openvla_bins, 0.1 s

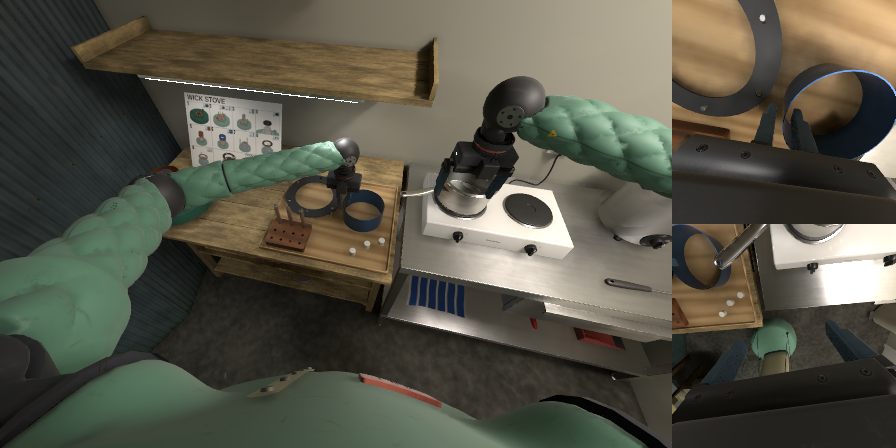R 304 -78 598, 0 60 80, 100 7 -6, 110. L 28 -86 916, 0 60 80, 97 18 -14, 22. Base. Camera 1556, 0 -60 -80

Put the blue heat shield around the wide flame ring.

128 128 128 128 128 128 255 128 128 128 128 128 128 7 128 128 128
